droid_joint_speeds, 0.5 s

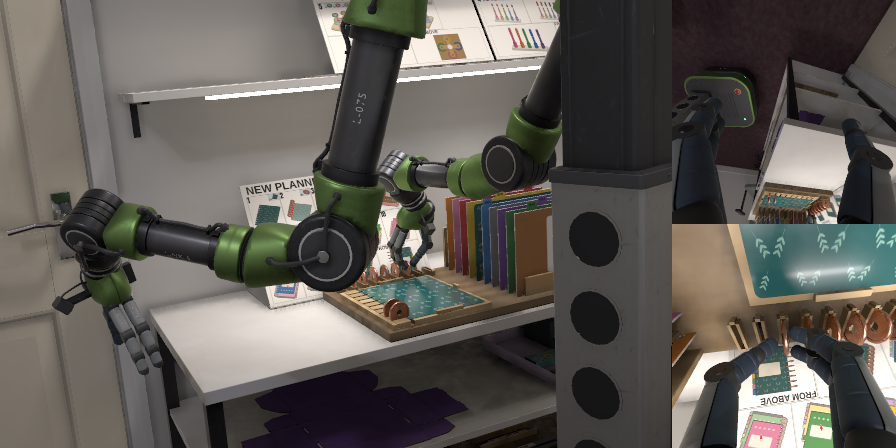R joints 2 23 66 -37 -85 -71, 650 -297 844, 27 3 -96, 22 97 9, 12, tips 0 -15 146, 12 14 146, -12 14 146. L joints 38 9 94 34 -79 143, 493 440 893, -2 -21 -98, 100 -7 0, 126, tips 0 75 145, 12 -74 147, -12 -74 147. Torso joints 696. Base. Camera -581 830 1295, 78 -59 -21, -61 -79 -8

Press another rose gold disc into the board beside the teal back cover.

[0.00, 0.00, 0.00, 0.00, 0.00, 0.00, 1.00, 0.000, 0.015, 0.001, 0.000, -0.012, 0.000, 0.000, -0.015, -0.001, 0.00, 0.00, 0.00, 0.00, 0.00, 0.00, 0.00, 0.000, 0.000, 0.000, 0.000, 0.000, 0.000, 0.000, 0.000, 0.000, 0.000, 0.000, 0.000, 0.000]
